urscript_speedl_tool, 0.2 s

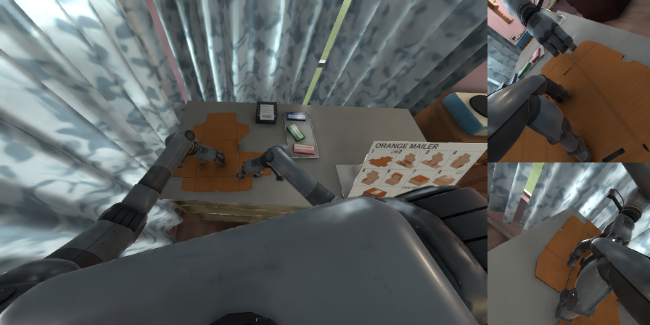R 23 729 314, -11 99 0, -99 -11 -2, 26, tips 17 17 108, 27 75 109, 6 44 76, -13 40 67. L -163 733 388, 3 100 9, -100 4 -1, 93, tips 17 10 123, 28 -98 126, 6 -101 124, -18 -102 121. Base. Head -14 62. Camera 1529, 0 88 47, 100 0 0

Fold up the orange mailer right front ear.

speedl(in_tool([0.052, -0.011, 0.049, 0.00, 0.00, 0.00]), a=5) # right
rq_move(188) # right
set_thumb([0.000, 0.000, 0.000]) # right
set_index([0.000, 0.000, 0.000]) # right
set_middle([0.000, 0.000, 0.000]) # right
set_ring([0.000, 0.000, 0.000]) # right
speedl(in_tool([0.000, 0.000, 0.000, 0.00, 0.00, 0.00]), a=5) # left
rq_move(49) # left
set_thumb([0.000, 0.006, 0.004]) # left
set_index([0.000, 0.000, 0.000]) # left
set_middle([0.000, 0.000, 0.000]) # left
set_ring([0.000, 0.000, 0.000]) # left
set_base([0.000, 0.000, 0.00])
set_head([0.00, 0.00])
